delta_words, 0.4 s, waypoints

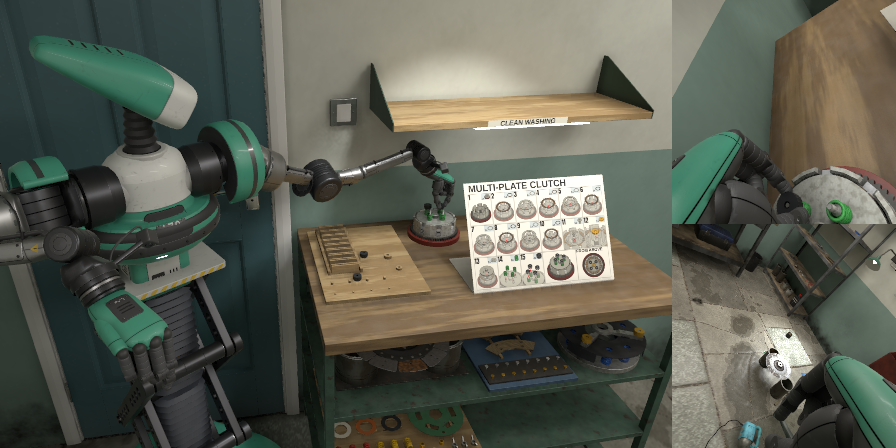R -252 524 565, 10 99 -9, 80 -13 -59, 5, tips 15 32 125, 16 61 126, 7 43 74, -10 40 66, -21 39 59. L 345 698 1558, 0 100 0, -86 0 -52, 6, tips 21 -32 124, 15 -61 125, 7 -44 67, -10 -40 60, -21 -40 54. Base. Camera 801, 0 44 90, 100 0 0

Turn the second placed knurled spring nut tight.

R away 1 open 1t500500500i501500500m500500500r500500500l500500500 L left 1 away 1 cw 2 close 6t494472489i505526489m500500496r500499498l500499497 B500500500
